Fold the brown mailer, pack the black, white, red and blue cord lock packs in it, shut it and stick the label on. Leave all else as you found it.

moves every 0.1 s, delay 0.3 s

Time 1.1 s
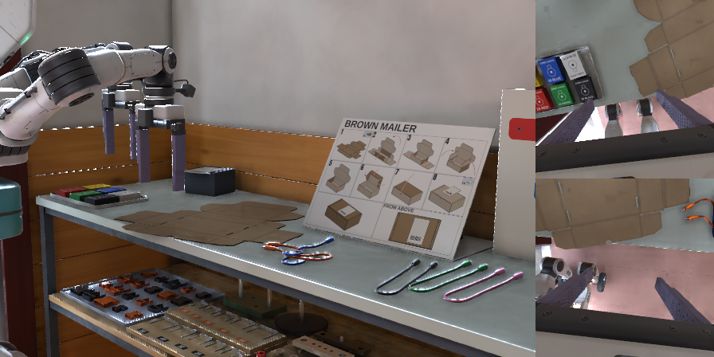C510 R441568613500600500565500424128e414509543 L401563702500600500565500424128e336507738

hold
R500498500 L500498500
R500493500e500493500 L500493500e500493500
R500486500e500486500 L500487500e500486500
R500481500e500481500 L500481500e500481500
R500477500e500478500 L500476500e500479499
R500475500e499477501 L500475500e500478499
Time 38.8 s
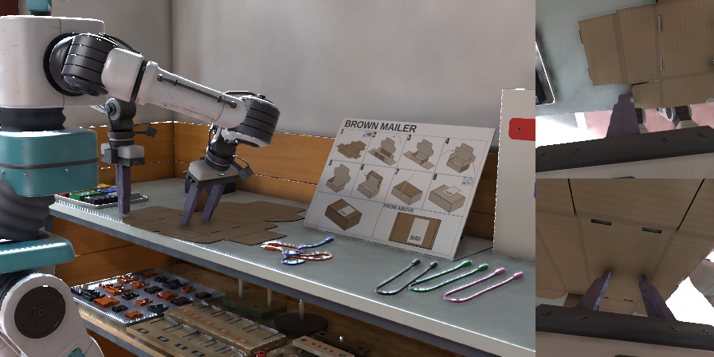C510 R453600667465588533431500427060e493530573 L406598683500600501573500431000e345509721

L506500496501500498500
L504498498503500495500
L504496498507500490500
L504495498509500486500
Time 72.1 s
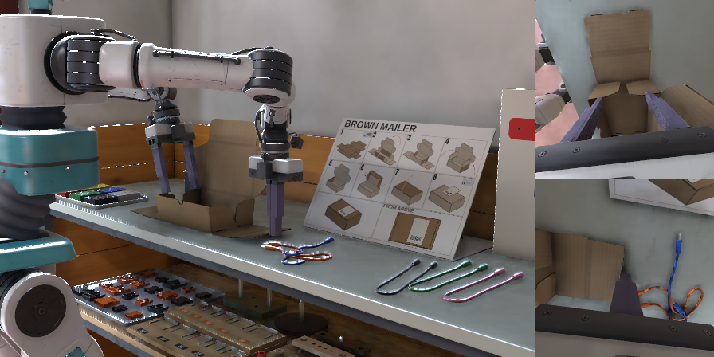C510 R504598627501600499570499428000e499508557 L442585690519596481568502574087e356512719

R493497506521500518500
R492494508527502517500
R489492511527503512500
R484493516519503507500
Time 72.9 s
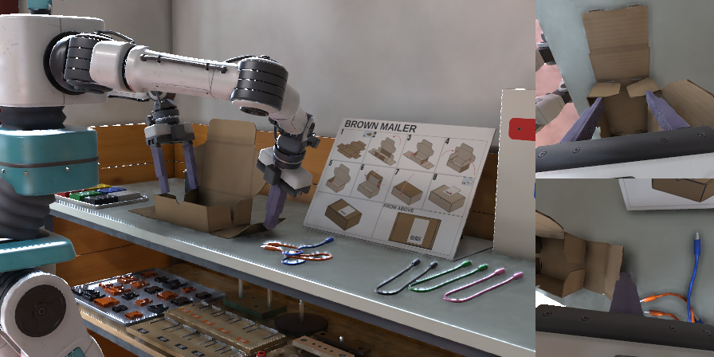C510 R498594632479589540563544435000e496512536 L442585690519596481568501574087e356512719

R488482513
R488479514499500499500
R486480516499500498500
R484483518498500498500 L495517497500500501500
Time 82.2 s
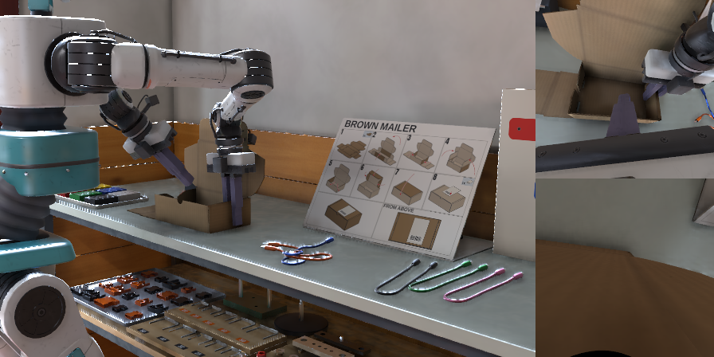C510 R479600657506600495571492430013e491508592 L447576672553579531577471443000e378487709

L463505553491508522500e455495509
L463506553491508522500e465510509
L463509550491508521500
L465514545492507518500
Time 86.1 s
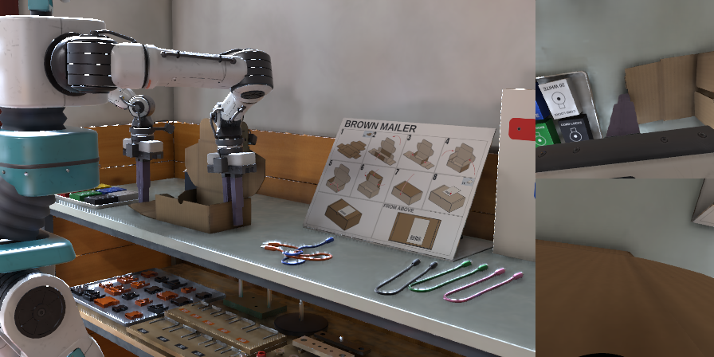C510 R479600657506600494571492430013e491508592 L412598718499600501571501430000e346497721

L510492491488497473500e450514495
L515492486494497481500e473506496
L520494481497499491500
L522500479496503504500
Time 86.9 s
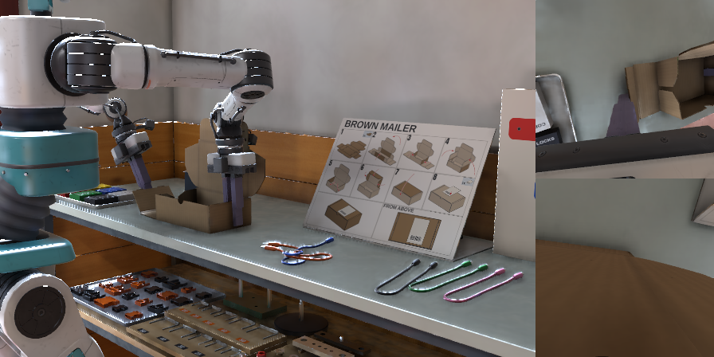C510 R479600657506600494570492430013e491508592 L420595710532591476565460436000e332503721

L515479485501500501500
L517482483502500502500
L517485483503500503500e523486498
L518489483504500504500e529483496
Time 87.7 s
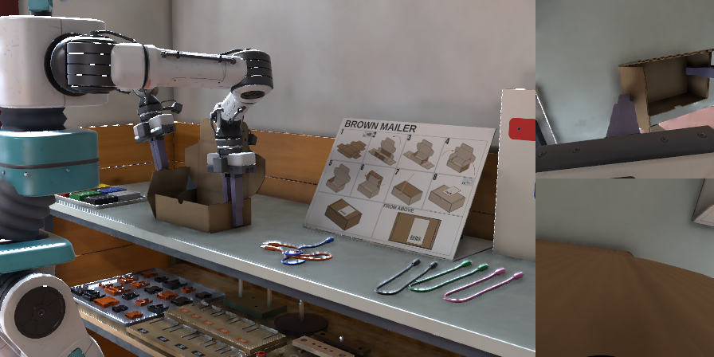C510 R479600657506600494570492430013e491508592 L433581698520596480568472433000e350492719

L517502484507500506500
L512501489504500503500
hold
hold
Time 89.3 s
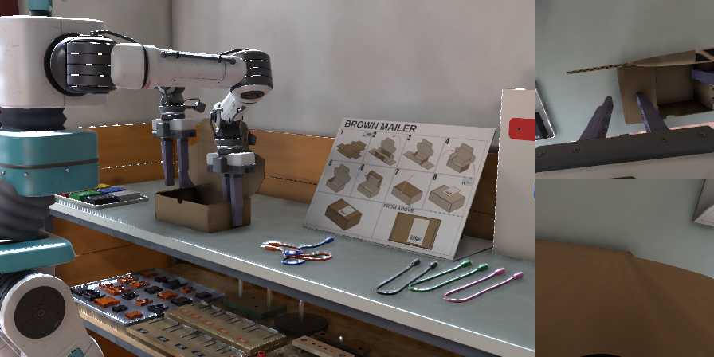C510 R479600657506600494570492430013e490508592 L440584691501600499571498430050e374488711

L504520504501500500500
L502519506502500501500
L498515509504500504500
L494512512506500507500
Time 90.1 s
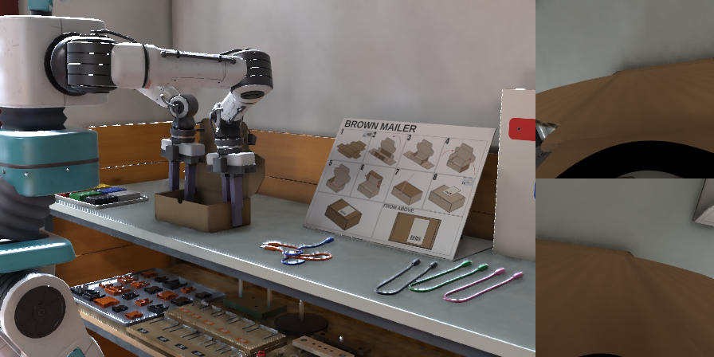C510 R479600657506600494570492430013e490508592 L441597694493600506571510430050e382495707

R501501499498500498509 L499502501
R501501499 L500502501
L500502500
L500502500501500500493
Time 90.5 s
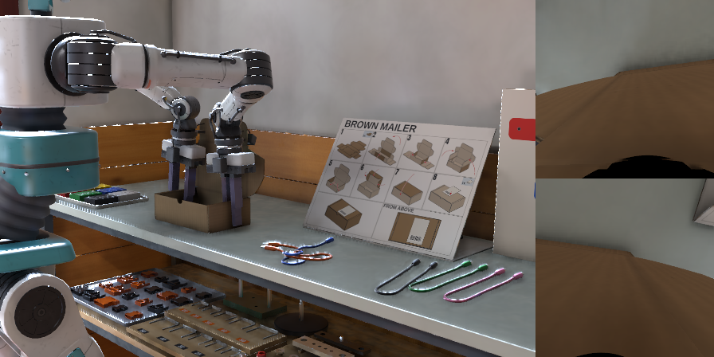C510 R478600657506600494570492429013e490508592 L441598695493599507570510430050e382495708

R501497499 L499502500
R501485499 L499502501500500500493
R501472499 L499503501
R501465499 L498504501500500501493
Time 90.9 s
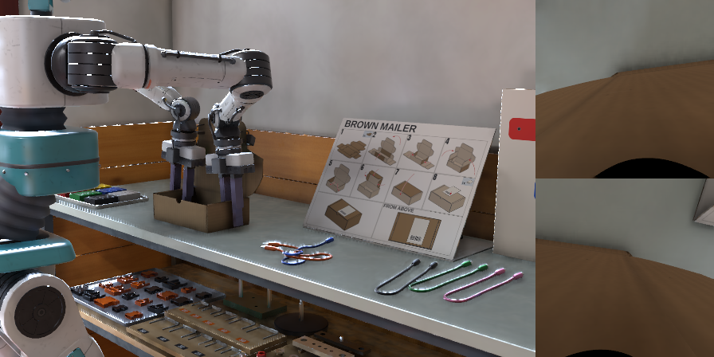C510 R478600657507600493570490430022e490507593 L441598695493599508570510430037e382495707

R501463499 L498504501501500502500
R501463500 L497503501501500502493
R501466500 L497502501
R499480500
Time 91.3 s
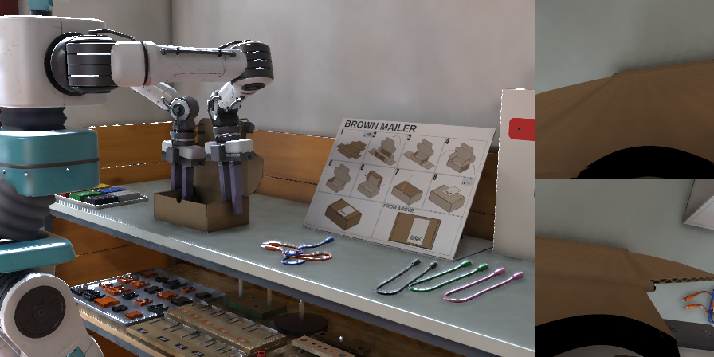C510 R478589657507599493570490430022e491501592 L441598695494600506570509429030e382495708

R500494500 L498500500502500502493
hold
hold
hold
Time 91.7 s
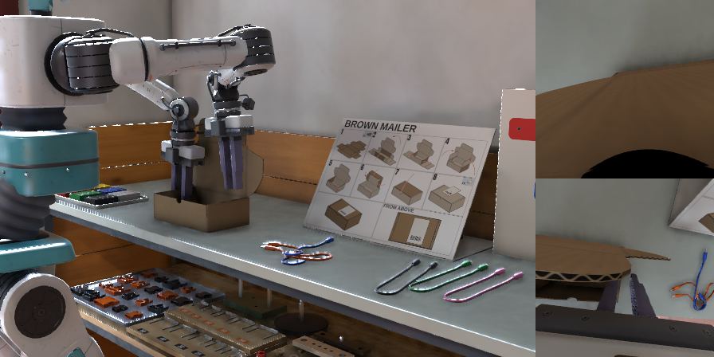C510 R478577657507599493570490430022e491496590 L441598695494600506570508430026e381495708

L499502500501500502493
R497500501502501499493 L499502500501500502504
R492500504505502498500 L499502500502500502504
R489500505507502498500
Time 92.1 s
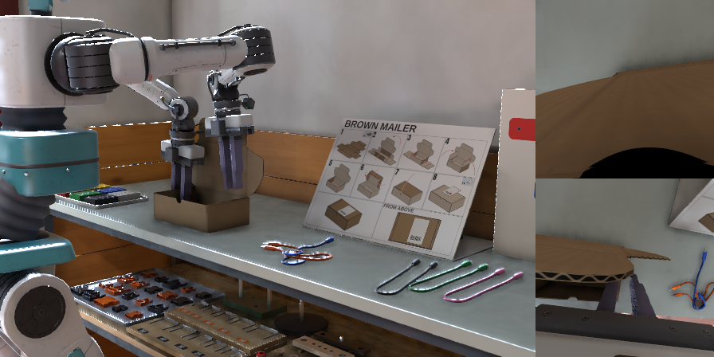C510 R478577657507599492570489430022e491496591 L441598695494600506571508430023e381495708

R487500505508502498500e502494494
R487500506508503498494
R487500506508503497500 L499501499501500502500
R488500505508502497497 L500501500501501501504
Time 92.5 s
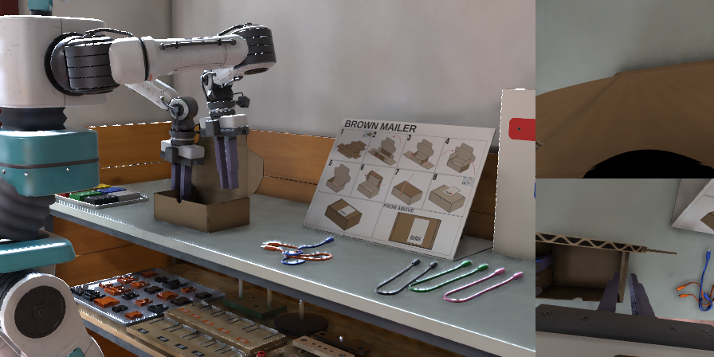C510 R475577659510599500568493427015e492495589 L441598695494600506571508430022e381495708

R488500505508502498500
R488500505508503498500 L499501499501500502504
R487500505508503497500
R487500505508502497500 L499501500501500502504
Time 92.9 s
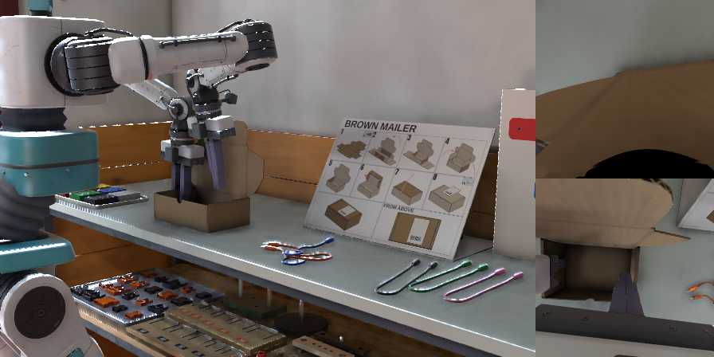C510 R469577661515598512565500424000e492494588 L441598695495600506570508429019e380495709

R487500505508502498500
R488500505508502498500 L499501500501500501504
R488499505508502497500
R487499505508502497500 L500500500501500501504
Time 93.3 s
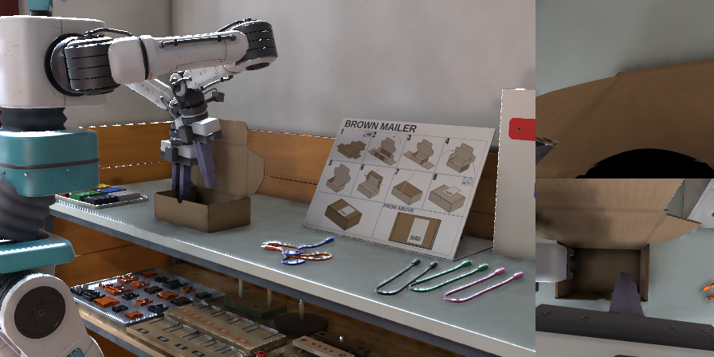C510 R463577663520595524562507422000e492494588 L441598695495600505571508430015e380495709

R487499505508502497500
R488499505508503498500
R488499505508503498500 L499501500501500501500
R487500505508502497500
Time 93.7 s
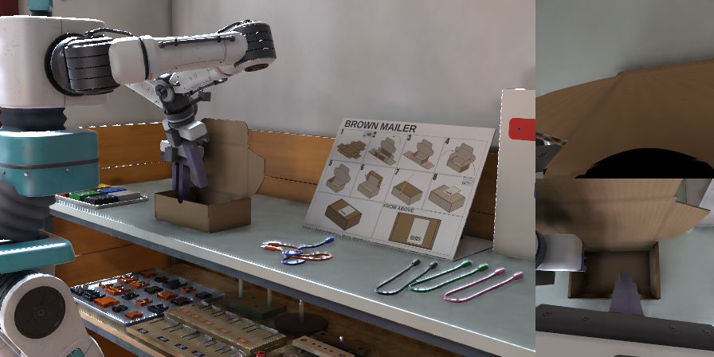C510 R458577666525590535560514421000e491495591 L441598695495600505571507430012e380495709

R487499505508502497500 L499501501501501501504
R488499505508502497500e492502513
R488499505508502497500 L499501501501500501500
R488498505508502498500
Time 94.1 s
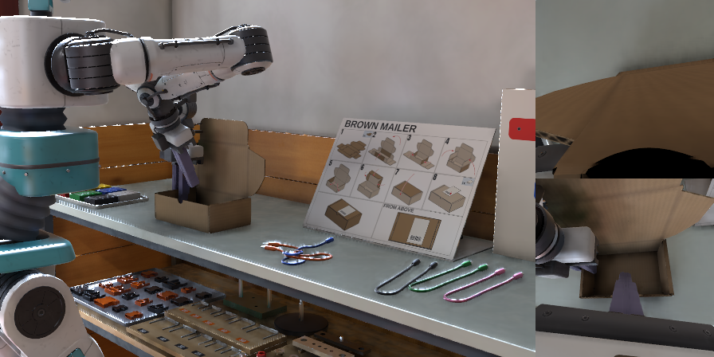C510 R452576668530584545557521421000e489497595 L441598695496600505571506430011e379495709

R488499505507502498500
R488501506506502498500
R488501507506502498500 L499501500501500501500
R489500507506502498500
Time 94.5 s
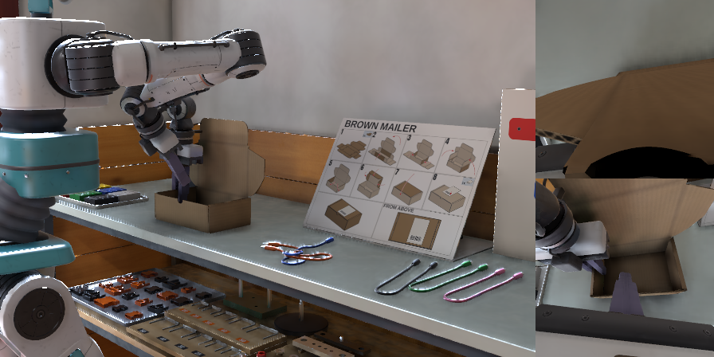C510 R446575670535577554556529422000e485499601 L441598695496600504571505429011e379496710

R489501507506502498500 L499500501500500501504e502498499
R489501507506502498500 L500500501500500500500e502497499
R489501507506502498500 L499501501500500500500
R490501507505501498500 L499501501500500500500
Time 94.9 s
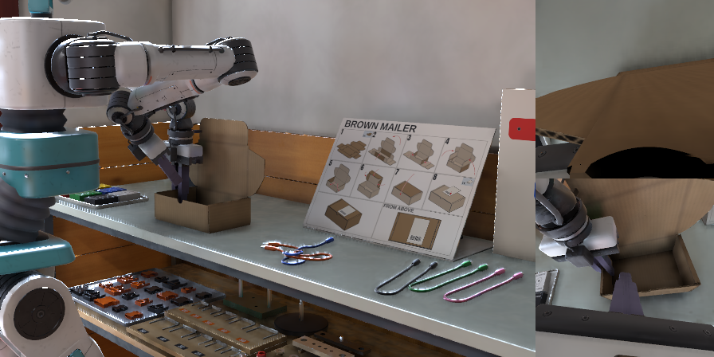C510 R441576673539571559554534423000e480503608 L440598695497600504571505430010e378495710

R492502508503501499500 L499500501500500500504
R493503508502501499500 L500500501499500500500
R494504509
R495504509 L500499500499500499500
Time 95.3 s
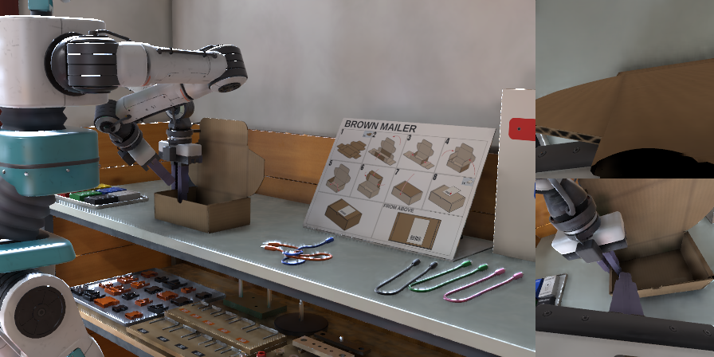C510 R436576676542564564554539425000e475506613 L440598695498600502571502429009e377495711

R495504509
R495504509 L500499500499500499500
R495504509501500500500 L500499500499500498500
R496503506
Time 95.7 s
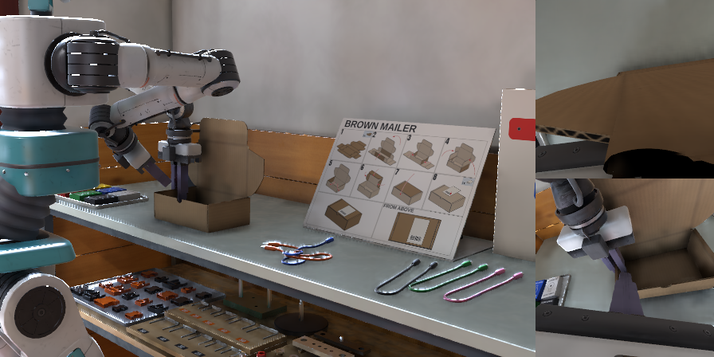C510 R434578680543563564553540425000e471508616 L440598695499600500571501429009e376495711

R498501503 L500499501499500499500
hold
hold
hold
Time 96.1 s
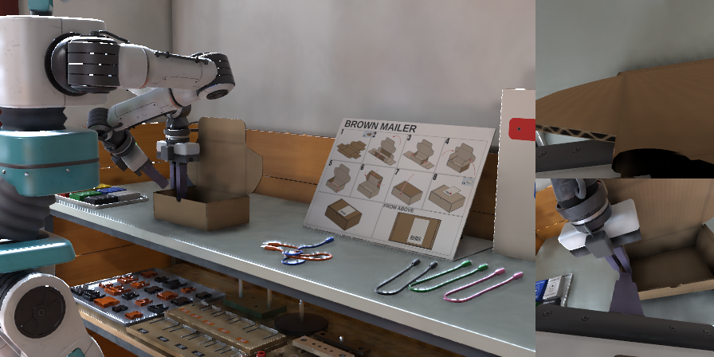C510 R432579684543563565553540425000e469509618 L440597695501600500571499429009e375495712

hold
R499503501 L500501500502500503500
R499507503 L499502500505500505500
R499509503 L498503501506500505500
R499508503 L496504502506500506500
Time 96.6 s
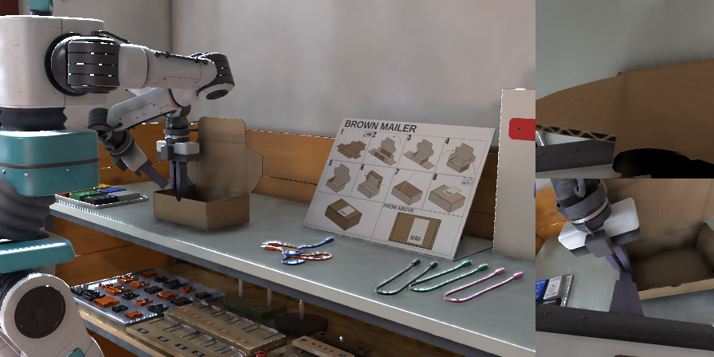C510 R432579684543563565553540425000e469509618 L440597696501600499571499429009e376495711

R499509502 L497506502505500505500
R500511500 L498506501503500504504
R498514500 L499509501
R498518500 L499511501
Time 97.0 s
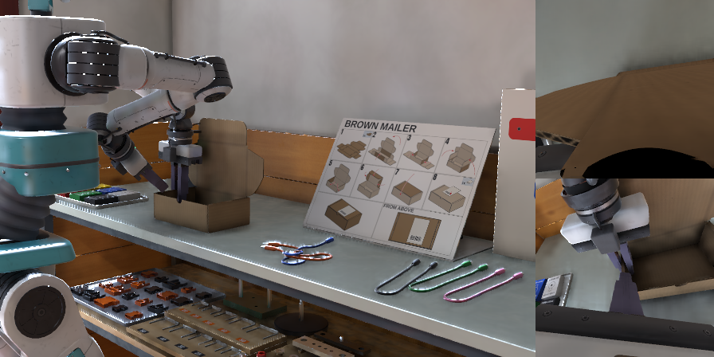C510 R432582685544562565553540426000e467511619 L440598696495600505571507430012e379495709

R497521500 L499513501502501503504
R496524499 L499514501
R495524499 L499514501
R495523499494498504497
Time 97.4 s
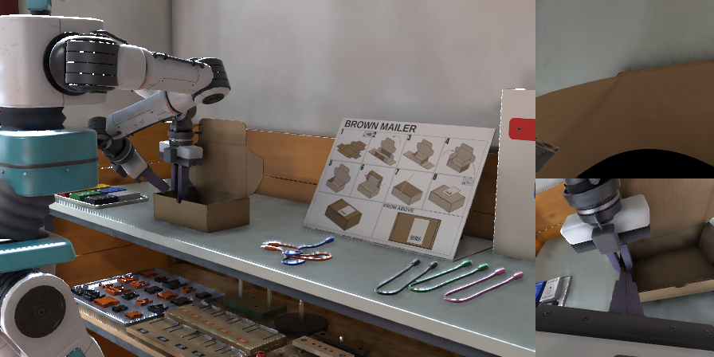C510 R433583685546559566553541426000e467512619 L440599696495600506571508430013e380496709

L498513500501500502504
R495523499
L498512500
hold
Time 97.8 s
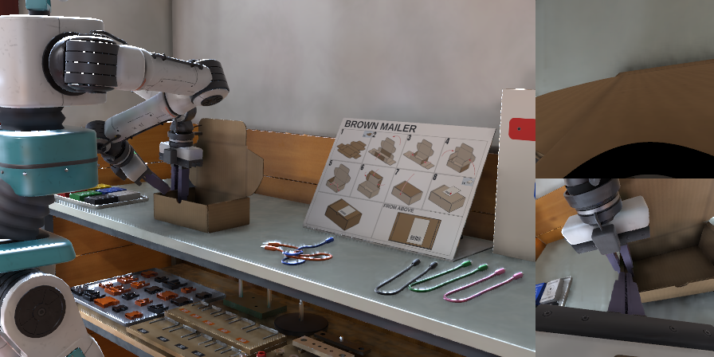C510 R433583685546558567553542427001e467513619 L440599696495600507571508430013e380496709

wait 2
R496525499 L498512500
R496527499
R496528499 L498513500
R496530499 L498514500
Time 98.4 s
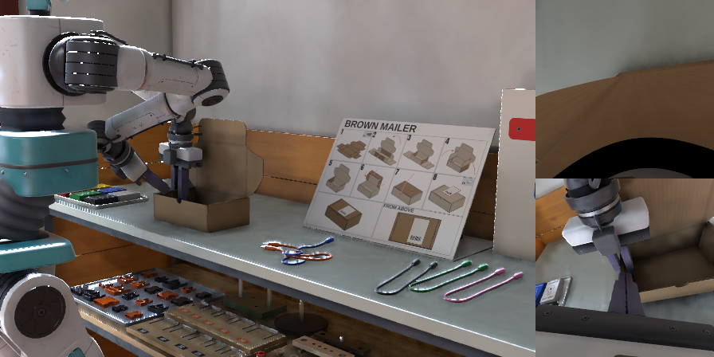C510 R433583685546558567553543427001e467513619 L440600696495600507571508430013e380496709

R496530499493498504500
R502503503499500500510 L501503503499500500500
R502503503499500501505
L501502503501500502504
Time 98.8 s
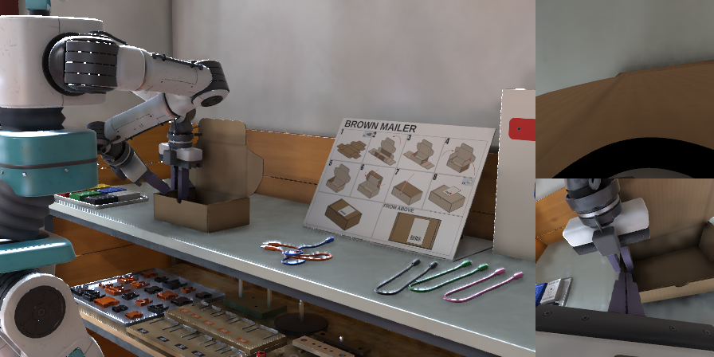C510 R433583685547557568554543427001e466513619 L440600696496600507571508430013e380496709

hold
L500502500
R500503500498500501497
R500501499495499502500 L500501500503500503500
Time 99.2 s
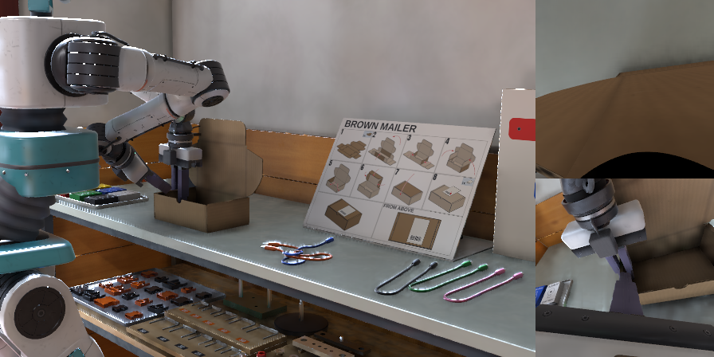C510 R433583686547556568553544428002e466513619 L440600697497600505571506429012e379496710

R499498500492498503500 L500500500504501506500
R500500499494499503500 L500499500
R501504497 L499500500503500504500
R501509497 L499503500502500503504
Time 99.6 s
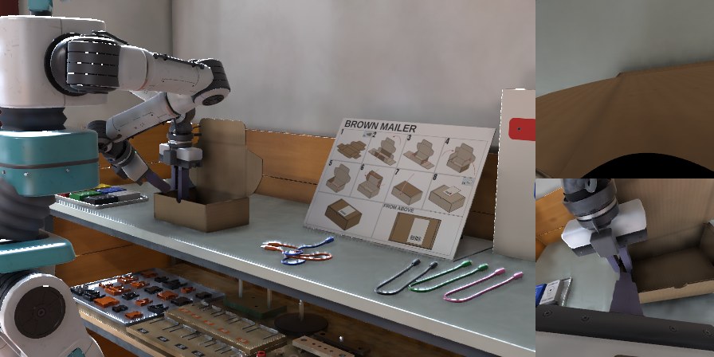C510 R433583686545560566553541426000e468510618 L440600697496600506570507429012e380496709

R500512499 L499505500
R500514500 L499506499
R499516499 L499507499
R500520499 L499510499
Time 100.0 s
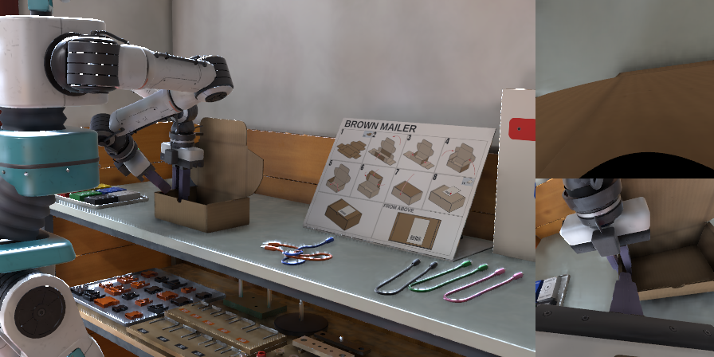C510 R434583685544563564553539425000e468511618 L440600697494600507569509429013e380496709

R500524499 L499512499
R500525499 L499513499502500503504
R500525499
hold
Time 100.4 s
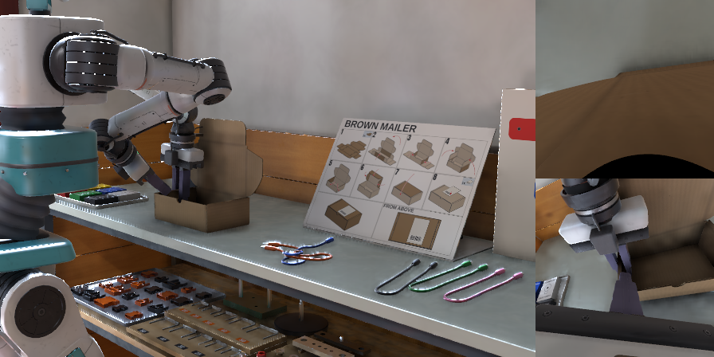C510 R434584685545560566553542426000e467513618 L440600697494600507570509429014e381497708

hold
R499512499493499503532 L500508499501500503540
R499501498 L500503499501500503540
R509494486 L505495498501500500536
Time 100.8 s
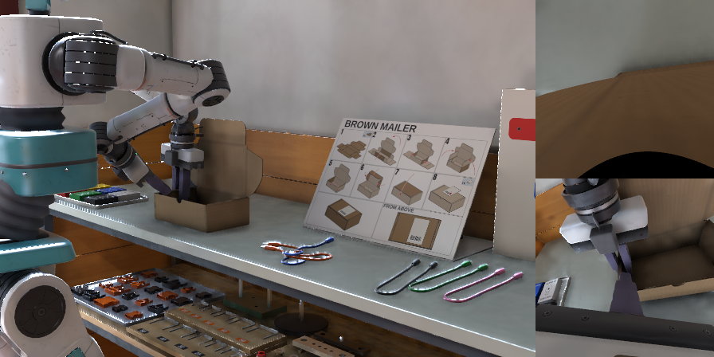C510 R434584685546559567553543427000e467513618 L440600697494600508569510429014e381497708

R523491474 L502488499
R534489468493499502500e536480468 L501467500
R539490468487497504500 L498452502
R542491472479495508500 L486455508
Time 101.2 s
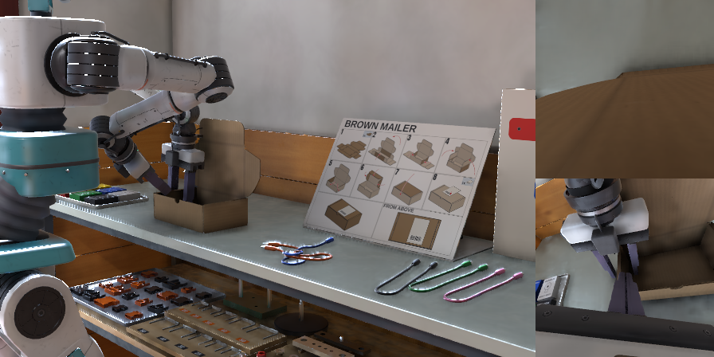C510 R436582682544563564553540425023e474508614 L440599697492599508569512429054e382495708

R543490476473495511500 L471466514499500500500
R544487478475501514500 L456481522498500499500e451483518
R546486478480510516500 L445493527497499498500e440491519
R545488478488520515500 L441499529e434498516
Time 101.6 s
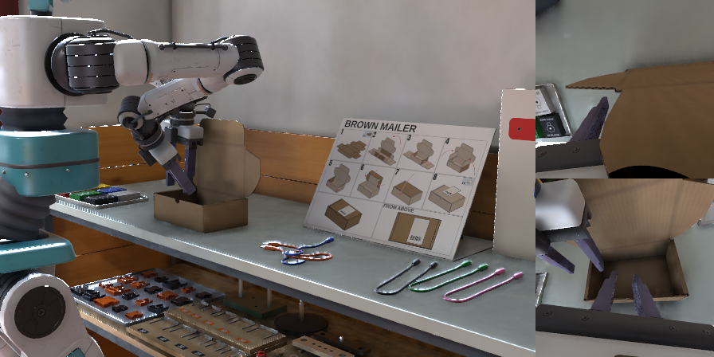C510 R454578668534580549554526420032e489494593 L436581699492599509569512429068e371484711

R543490479494528513500 L441499529498499499500e432505511
R542492479496532512500 L441498528498499499500e430515506
R541492481497532511500 L441500528498499499500e430521500
R541491482498532510500 L444505528498499499500e436526494
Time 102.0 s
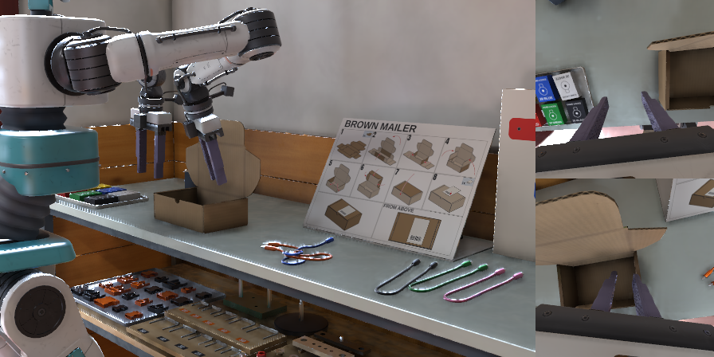C510 R474572659519596522531515406032e495489578 L412577711495600506570507429068e342483718

R541491481498532510500 L449511526498499499500e445524489
R541491481498532511500 L464525518
R541490483498531511500 L480534510
R541491483497531511500 L492524505
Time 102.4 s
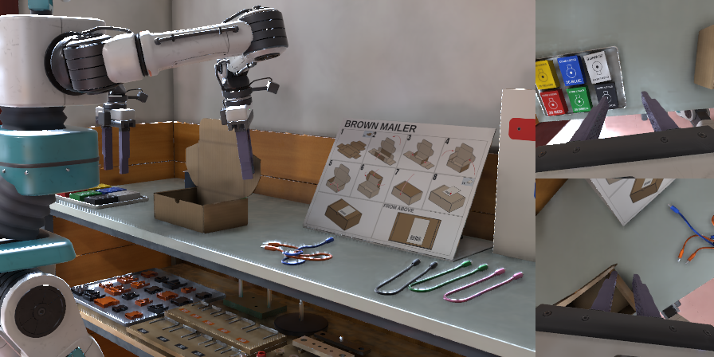C510 R492568650510599511480513403032e497489569 L387578723498600502571503430068e313493716

R537492484497529510500 L498508501
R523495490499518505500
R507499497500506501500 L500500500
hold
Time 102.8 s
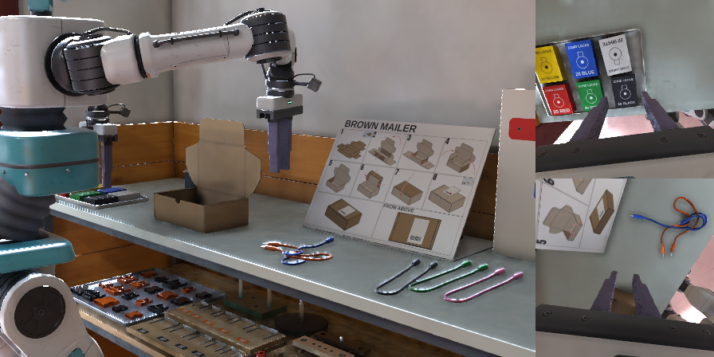C510 R511563642496600505436501423032e498491565 L379588727498600501572502430068e310497715

R500500501
hold
L500502500
L502512501499500499500
